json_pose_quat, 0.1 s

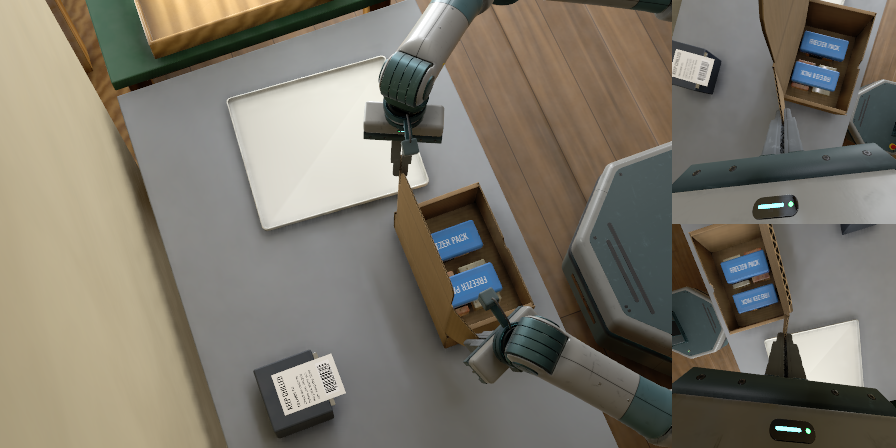R 739 -156 209, 7 13 -99, 91 -41 1, 2. L 732 175 171, 15 -31 -94, -91 -41 -1, 3. Base. Camera 1026 498 1850, -8 -34 -94, -94 34 -4
{"right": {"position": [0.739, -0.156, 0.209], "rotation": [0.035, -0.838, -0.541, -0.062], "gripper": 0.002}, "left": {"position": [0.732, 0.175, 0.171], "rotation": [0.090, 0.826, -0.536, 0.149], "gripper": 0.003}, "base": [0.000, 0.000, 0.000]}

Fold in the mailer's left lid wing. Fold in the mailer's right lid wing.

{"right": {"position": [0.730, -0.151, 0.209], "rotation": [0.030, -0.894, -0.442, -0.062], "gripper": 0.003}, "left": {"position": [0.719, 0.168, 0.171], "rotation": [0.077, 0.880, -0.442, 0.157], "gripper": 0.004}}
